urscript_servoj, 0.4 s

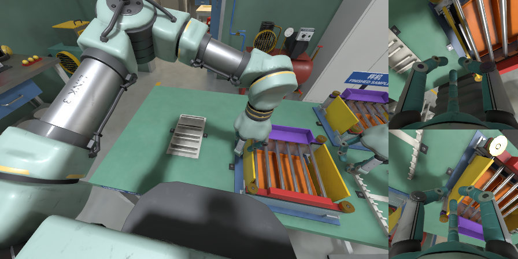R joints 108 75 -100 117 -123 117 93, 392 -406 944, 1 -2 -100, 0 100 -2, 24, tips 0 -20 146, 17 10 147, -17 10 146. L joints 113 0 -104 102 -95 84 -18, 390 -93 945, 2 -3 -100, 0 -100 3, 24, tips 0 20 147, 18 -10 147, -17 -10 146. Torso joints 297. Base. Camera 102 12 1330, 65 13 -75, 19 -98 0
servoj([1.8849, 1.3075, -1.7387, 2.0384, -2.1406, 2.0336, 1.6152]) # right
rq_move(212) # right
set_thumb([0.000, -0.020, 0.146]) # right
set_index([0.017, 0.010, 0.147]) # right
set_middle([-0.017, 0.010, 0.146]) # right
servoj([1.9683, -0.0005, -1.8196, 1.7732, -1.6608, 1.4628, -0.3204]) # left
rq_move(212) # left
set_thumb([0.000, 0.020, 0.147]) # left
set_index([0.018, -0.010, 0.147]) # left
set_middle([-0.017, -0.010, 0.146]) # left
set_torso([0.297])
set_base([0.000, 0.000, 0.0000])

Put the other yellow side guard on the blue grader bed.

servoj([1.8222, 1.4088, -1.7789, 1.9094, -2.1738, 1.9424, 1.4325]) # right
set_thumb([0.000, -0.020, 0.147]) # right
servoj([1.9298, 0.1633, -1.8892, 1.9561, -1.7418, 1.3982, -0.2737]) # left
set_thumb([0.000, 0.021, 0.147]) # left
set_base([0.000, 0.000, -0.0002])
